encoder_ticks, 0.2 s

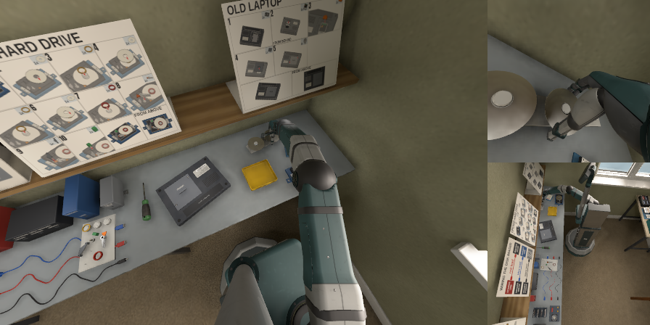R joints -68 72 53 16 -1, 333 714 41, 2 2 -100, 36 93 3, 91, tips 16 -7 125, 21 99 126, 4 100 125. Torso joints 629. Base. Head 68 62. Camera -36 233 801, 18 43 -88, 93 -38 0
1274,2867,2655,2232,2038,91,16,-7,125,21,99,126,4,100,125,629,0,0,2048,2821,2754

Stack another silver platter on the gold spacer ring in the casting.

1278,2836,2690,2228,2035,87,16,-4,125,21,98,126,4,99,125,629,0,0,2048,2820,2754
